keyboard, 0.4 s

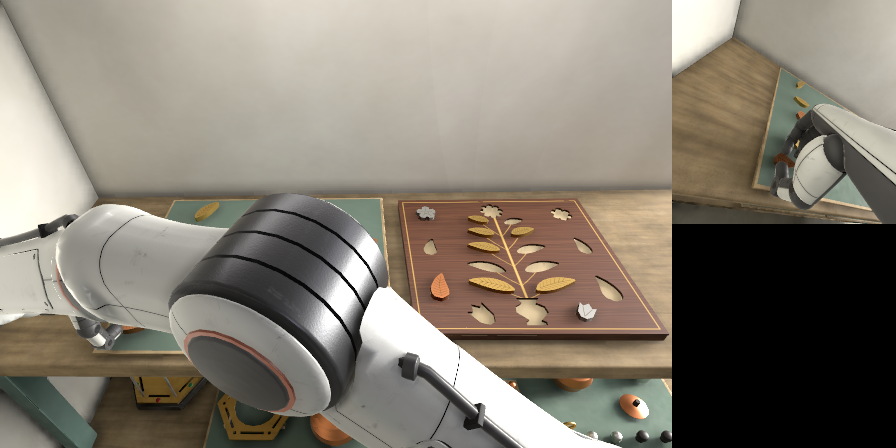R -379 588 440, -1 100 -1, 28 1 96, 6, tips 24 45 155, 26 84 157, 9 62 105, -14 57 94, -30 56 84. Base. Camera 605, -2 65 76, 100 4 0

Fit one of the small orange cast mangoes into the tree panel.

> r13 w1 x6 thumb 0 8 -2 index 1 -9 -4 middle 0 0 -8 ring 0 0 -6 little 1 1 -6
